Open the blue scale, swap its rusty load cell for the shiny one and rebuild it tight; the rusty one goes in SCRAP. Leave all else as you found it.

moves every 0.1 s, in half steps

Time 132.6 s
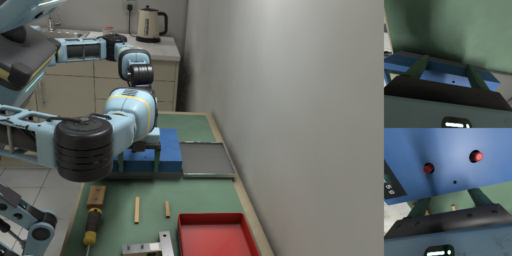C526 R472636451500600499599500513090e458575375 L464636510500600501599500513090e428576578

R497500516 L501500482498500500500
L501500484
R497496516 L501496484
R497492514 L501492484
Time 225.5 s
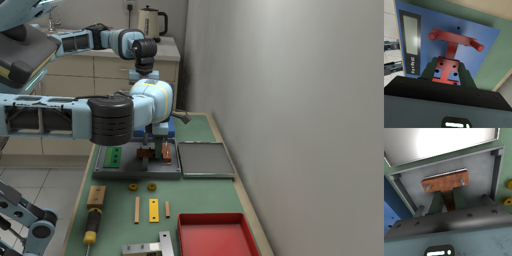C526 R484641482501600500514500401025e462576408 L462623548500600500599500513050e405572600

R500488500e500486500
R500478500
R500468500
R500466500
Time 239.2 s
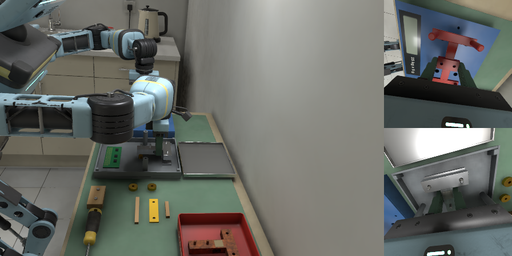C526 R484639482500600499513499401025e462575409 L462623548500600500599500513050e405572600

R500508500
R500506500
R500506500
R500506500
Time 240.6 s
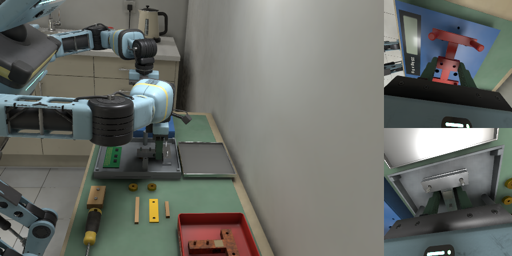C526 R484641482500600499513499401042e462576409 L462623548500600500599500513050e405572600

hold
R500500500
R500484500
R500460500
R500438492500498500500
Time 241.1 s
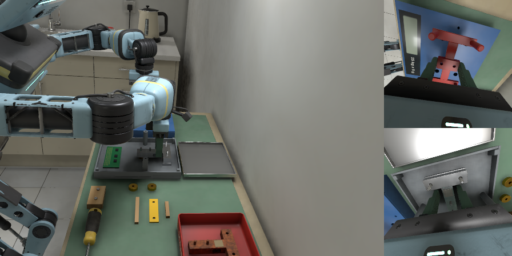C526 R484637482500600499513499401042e462574409 L462623548500600500599500513050e405572600

R499428480500494500500
R500444456500472500500
R503472430500444500497
R504492408500430500500
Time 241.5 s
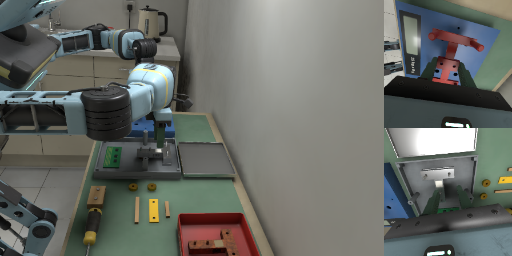C526 R484626473500600499534499406040e462569399 L462623548500600500599500513050e405572600

R505498400500426500500
R505500396500424500500
R505500396500424500500
R505500396500424500500e470498411
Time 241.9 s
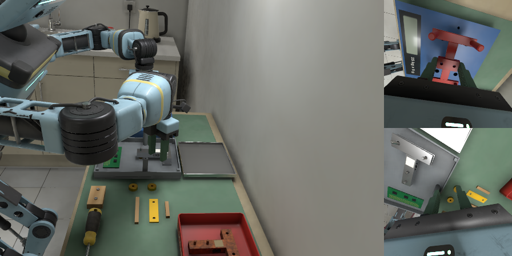C526 R485625451501600500578499438039e458570379 L462623548500600500599500513050e405572600

R503500396500424500497
R503500398500424500500
R505502398498426500500
R504510414498436500500
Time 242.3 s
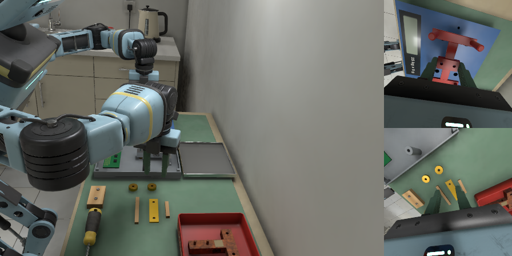C526 R486626429501600500599499489036e450571360 L462623548500600500599500513050e405572600

R503524438498452500500
R502538464500472500500
R501546484
R500536496
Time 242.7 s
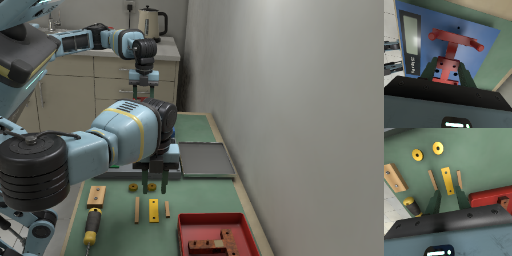C526 R487631420501600500599499513036e445575354 L462623548500600500599500513050e405572600

hold
R502502502500500500500
hold
R500500500
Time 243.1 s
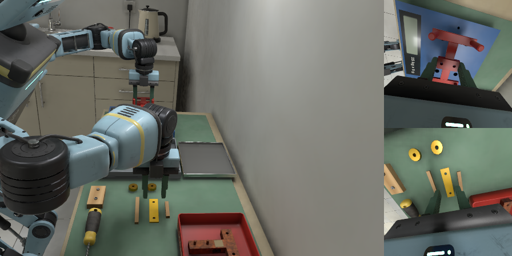C526 R487635420500600500599500513036e446576354 L462623548500600500599500513050e405572600

R500514500
R502536498
R502544498500500502500e504512504
R502536500
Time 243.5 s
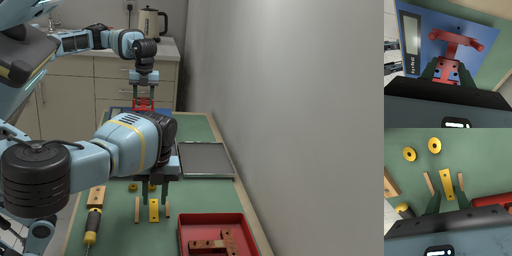C526 R487641420500600500599500513036e446578354 L462623547500600500599500512050e405572600

R500528502
R500526500
R500520500
hold
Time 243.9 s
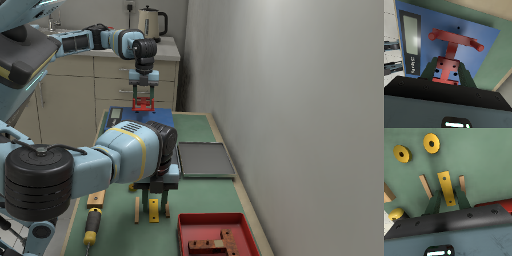C526 R487646420499600500599501513036e446580355 L462623548500600500599500513050e405572600

R500500500
R500500500500500500464
hold
R500500500
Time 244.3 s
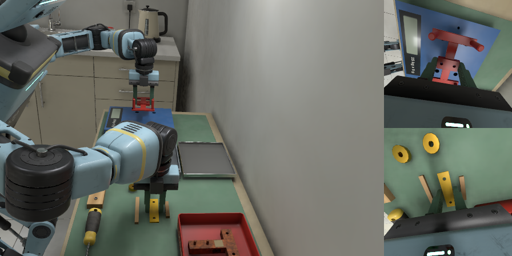C526 R487647420499600500599501513024e446580355 L462623548500600500599500513050e405572600

hold
hold
hold
R500482500
R500460500
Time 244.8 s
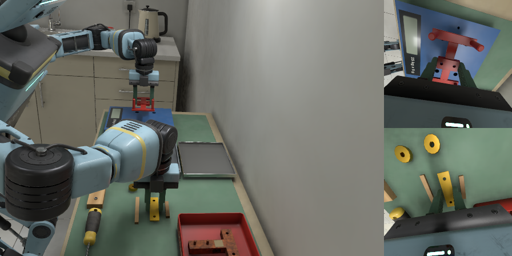C526 R487644420500600500599500513023e446579355 L462623548500600500599500513050e405572600

R500440500
R498430502
R500426510
R501434522
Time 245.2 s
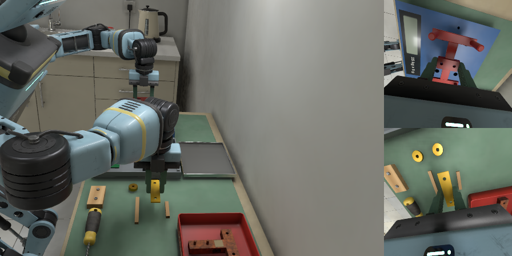C526 R487629421500600500599500513023e446574355 L462623547500600500599500513050e405572600

R502452544e522474535
R503472568e532480551
R506488586e539490568
R506498596e539494576
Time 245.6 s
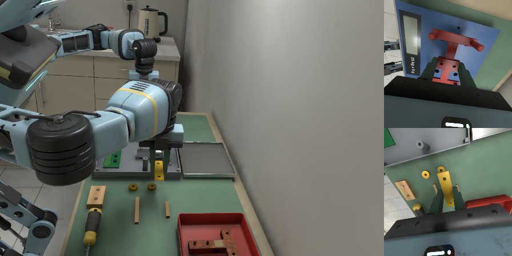C526 R488624437499600500599501513023e452570365 L462623548500600500599500513050e405572600

R505500600
R505500600
R505502600
R505500600
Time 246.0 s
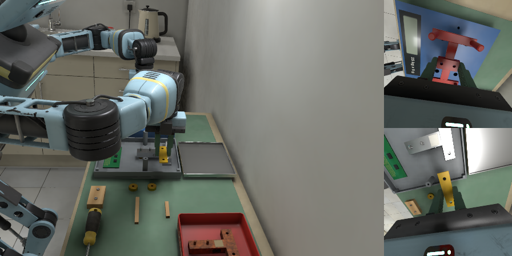C526 R489624458499600500599501513023e459570384 L462623548500600500599500513050e405572600

R505500600
R506500598
R506504592
R504512578
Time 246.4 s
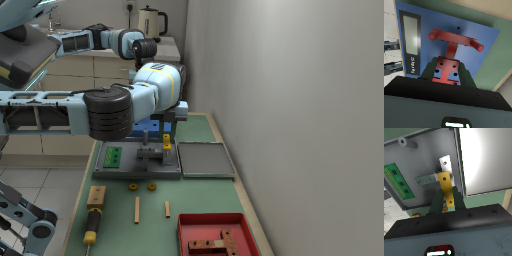C526 R490625479499600500599501513023e462570405 L462623548500600500599500513050e405572600

R502524548
R501530518
R502520502
hold
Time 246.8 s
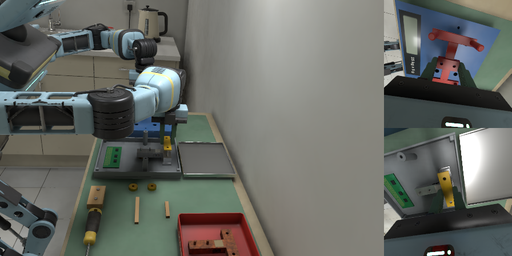C526 R490630483500600500599500513023e462573411 L462623547500600500599500512050e405572600

hold
hold
R500502498
R500504498
R500508500
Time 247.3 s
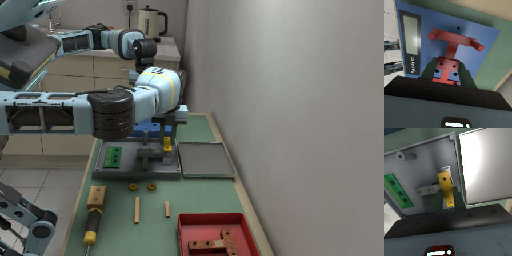C526 R490630483500600500599500513023e462573411 L462623548500600500599500513050e405572600

R500510500
R500510500
R500510500
R500510500
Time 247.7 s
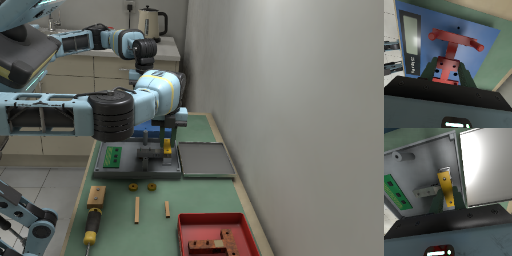C526 R490633483500600500599500513023e462574411 L462623548500600500599500513050e405572600

R498510500
R500510500
R500510500
R500508500
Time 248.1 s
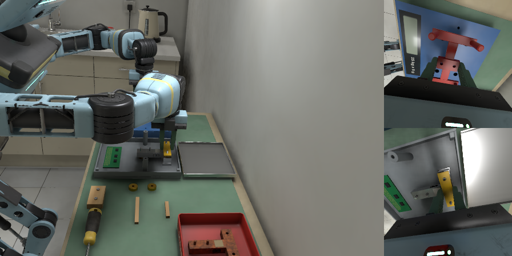C526 R490635483500600500599500513023e462576411 L462623548500600500599500513050e405572600

R500508500
R500510500
R500512500
R500510500
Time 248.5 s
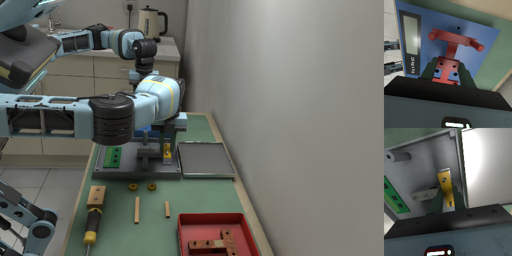C526 R490637483500600500599500513023e462577411 L462623548500600500599500513050e405572600

R500500500
hold
hold
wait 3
R500500500500500500511
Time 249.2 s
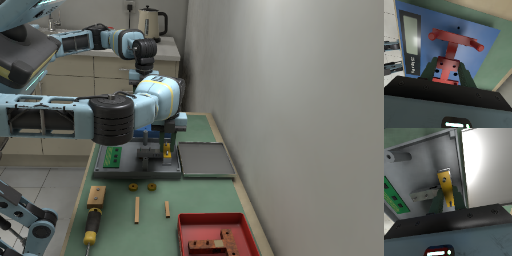C526 R490637483500600500599500513023e462577411 L462623548500600500599500513050e405572600

hold
hold
hold
hold
R500482500
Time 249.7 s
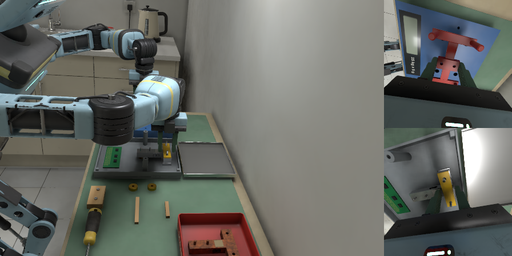C526 R490636483500600500599500513034e462577411 L462623548500600500599500513050e405572600

R498458500
R491446484500488500500
R480450461500470500500
R469466435500450500500
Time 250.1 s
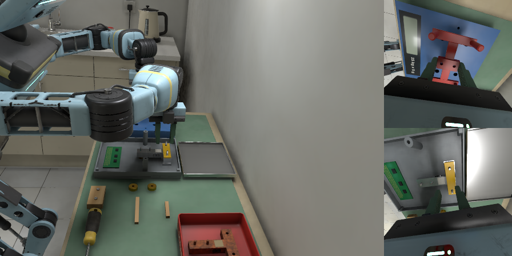C526 R488626478500600500596500527034e462572406 L462623548500600500599500513050e405572600

R458486416500434500503
R454498406500426500500
R452502404500424500500
R450502404498424500500
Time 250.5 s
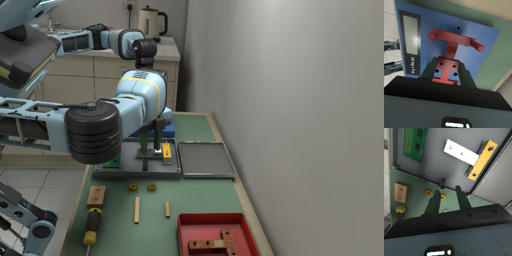C526 R478625458501600500568499573037e460572385 L462623548500600500599500513050e405572600

R450502404498424502500
R458510416498436502500e468504414
R471524439500452502500e473510437
R484540465500470502500e484516465
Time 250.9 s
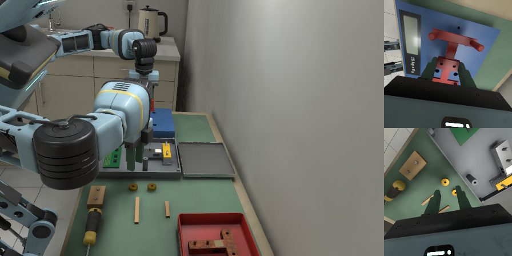C526 R470628442500600500532500595037e453573367 L462623547500600500599500513050e405572600

R493550486
R496540496
hold
hold
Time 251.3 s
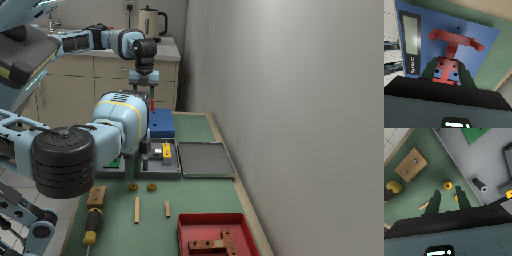C526 R470635441500600500529500596037e453576365 L462623548500600500599500513050e405572600

hold
R502522498
R504542498
R504544498
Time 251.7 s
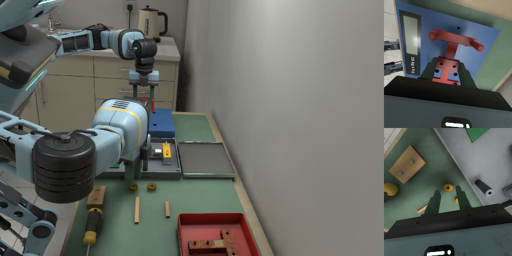C526 R470639441499600500529500596037e453579365 L462623548500600500599500513050e405572600

R502534500
R500528498
R500526498
R500516500
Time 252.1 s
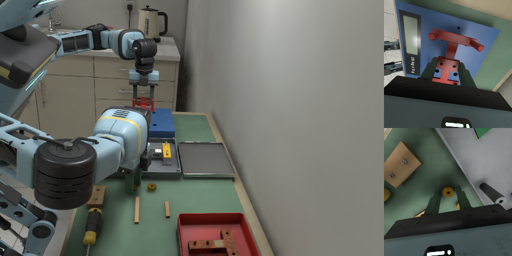C526 R470646440499600500529500596037e452582365 L462623548500600500599500513050e405572600

hold
hold
R500500500500500498463
hold
hold
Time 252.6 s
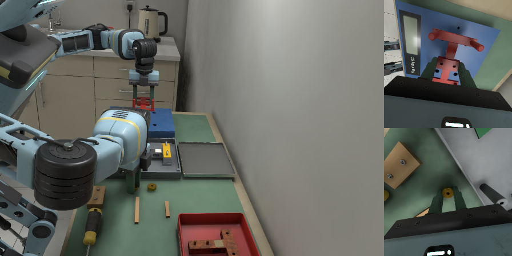C526 R470646440500600500529500596025e452583365 L462623548500600500599500513050e405572600

hold
hold
hold
R500482500
R500460500
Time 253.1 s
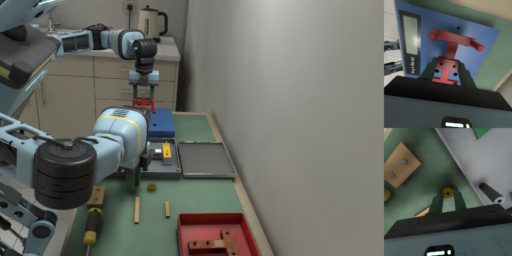C526 R470645440500600500529500596024e452582365 L462623548500600500599500513050e405572600

R500440500
R498430502
R502428510500496502500e506460510
R509436524500490502500
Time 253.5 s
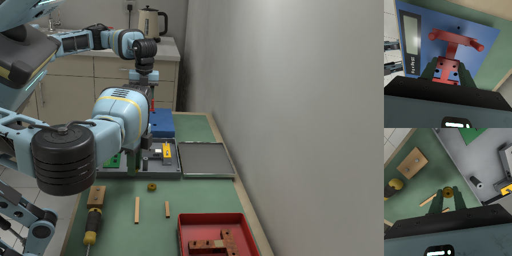C526 R470631441500600500529500596024e453575366 L462623547500600500599500513050e405572600

R520456549500472500500
R527478571500454500500
R532490586500444500500
R536496590500442498500
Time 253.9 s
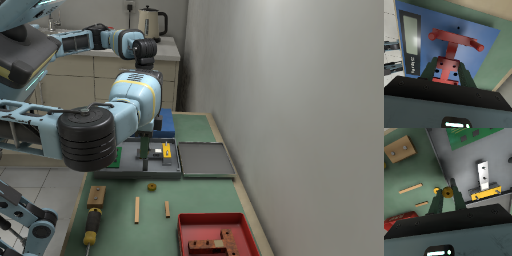C526 R477625457499600500494500600024e458572379 L462623548500600500599500513050e405572600

R536500592500442498500
R536500594500442498500
R536498594500442498500
R538500592502444498500
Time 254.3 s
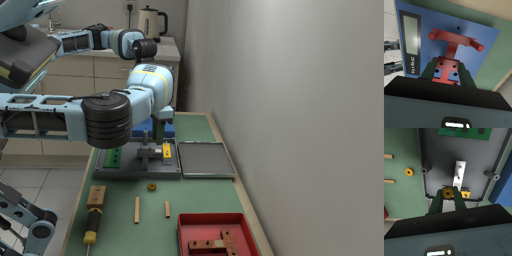C526 R484624478500600499452501588024e462572401 L462623548500600500599500513050e405572600

R536504588502446498500
R531510575500450498500
R520520549500468498500
R509528520
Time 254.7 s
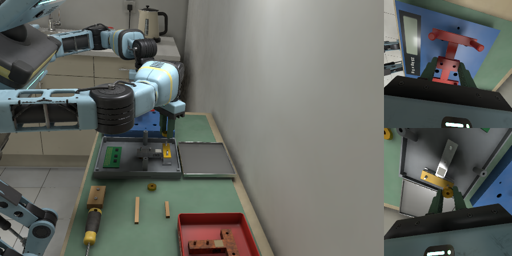C526 R489627491500600499429501571024e461574419 L462623548500600500599500513050e405572600

R504522504
hold
hold
hold
R500502498
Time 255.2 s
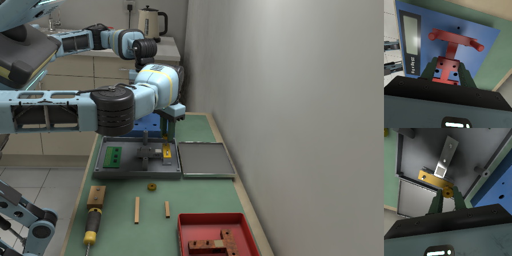C526 R489629491501600500429501571024e461575419 L462623548500600500599500513050e405572600

R500504498
R500506498
R500508500
R500510500
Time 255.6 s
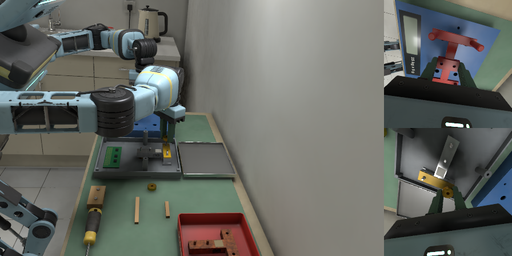C526 R490631491501600500429501571024e461576419 L462623548500600500599500513050e405572600

R500510500
R500510500
R500512498
R500512498
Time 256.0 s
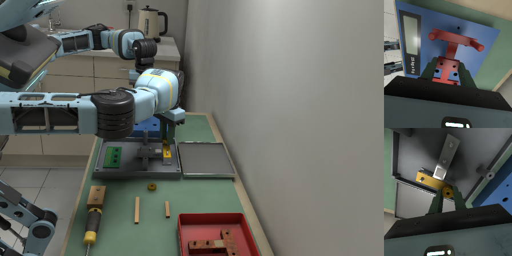C526 R490633491501600500429501571024e461577419 L462623548500600500599500513050e405572600

R500510498
R500510498
R500510498
R500500500
R500500498
